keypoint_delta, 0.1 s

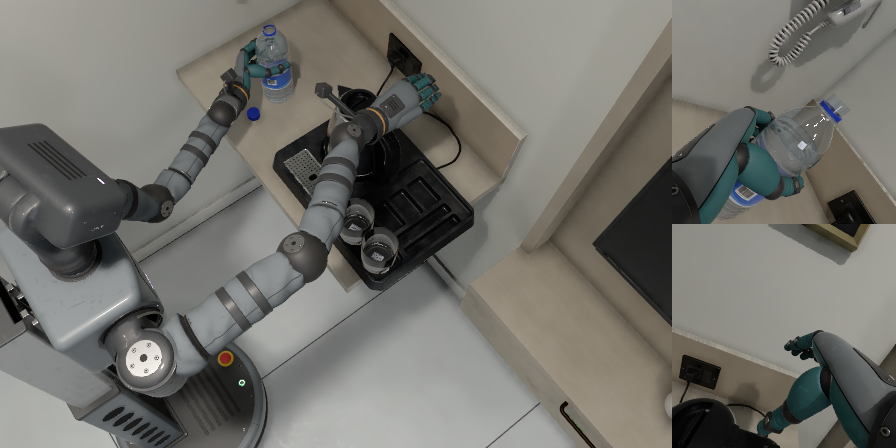R 139 1092 786, 25 81 53, 73 -51 44, 96, tips 15 -13 123, 21 106 124, 4 106 125, -13 107 122, -28 104 102. L -133 1240 1017, 86 17 48, 49 0 -87, 63, tips 16 -11 125, 21 -88 126, 4 -89 125, -12 -91 121, -28 -91 108. Camera 2193, 0 91 42, 100 0 0

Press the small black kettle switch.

R522497483496504487498512493t500499500i500500500r500500500 L500500500492499513506499487t501471495i500515500m500508499r500504500l500503501
